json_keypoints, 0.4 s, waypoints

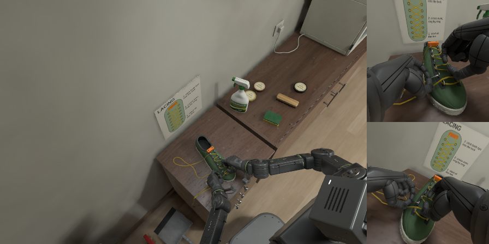R 470 5 91, 22 37 -90, 96 10 27, 5, tips 15 27 91, 15 52 91, 5 37 62, -8 33 56, -18 33 50. L 475 42 58, 24 -64 -73, -97 -16 -18, 0, tips 15 -31 91, 17 -43 92, 6 -37 56, -9 -34 50, -18 -33 46. Base. Camera 193 322 1295, 46 -22 -86, -59 -80 -10
{"right": {"points": [443.9, -39.5, 199.0, 458.7, 4.0, 87.5, 482.2, 6.4, 94.3], "thumb": [14.6, 27.0, 90.7], "index": [14.9, 51.9, 91.4], "middle": [5.2, 36.5, 62.3], "ring": [-8.3, 33.3, 55.6], "little": [-18.2, 33.2, 49.6]}, "left": {"points": [445.8, 118.8, 145.3, 464.9, 40.3, 56.1, 484.4, 43.5, 59.6], "thumb": [14.6, -31.5, 90.8], "index": [16.5, -43.2, 92.2], "middle": [5.5, -36.6, 56.4], "ring": [-8.8, -34.4, 50.4], "little": [-18.5, -33.4, 45.8]}, "base": [0.0, 0.0, 0.000]}

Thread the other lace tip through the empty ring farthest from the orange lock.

{"right": {"points": [449.2, -38.0, 196.5, 458.8, 4.5, 84.0, 483.1, 6.5, 89.6], "thumb": [14.6, 27.0, 90.8], "index": [14.8, 51.2, 91.3], "middle": [5.2, 36.7, 62.3], "ring": [-8.0, 33.3, 55.4], "little": [-17.4, 32.3, 49.7]}, "left": {"points": [446.6, 104.0, 150.9, 465.3, 25.3, 61.6, 485.6, 28.7, 65.4], "thumb": [15.3, -35.4, 88.9], "index": [16.9, -40.0, 90.1], "middle": [5.5, -36.6, 56.0], "ring": [-8.9, -34.4, 50.5], "little": [-18.1, -34.0, 45.3]}, "base": [0.1, 0.4, -0.001]}
